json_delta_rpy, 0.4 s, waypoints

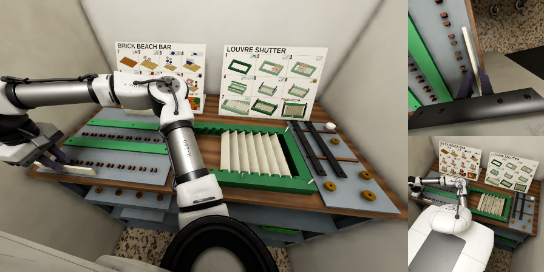R 379 497 877, 0 0 -100, -100 -10 0, 18. Base. Camera 248 18 1240, 68 16 -72, 22 -97 0

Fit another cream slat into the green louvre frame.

{"arm": {"position": {"x": -0.1, "y": 0.2, "z": -7.7}, "rotation": {"roll": 0.0, "pitch": -0.1, "yaw": 0.0}}, "base": {"forward": 0.1, "left": 0.0, "turn_left": 0.0}}
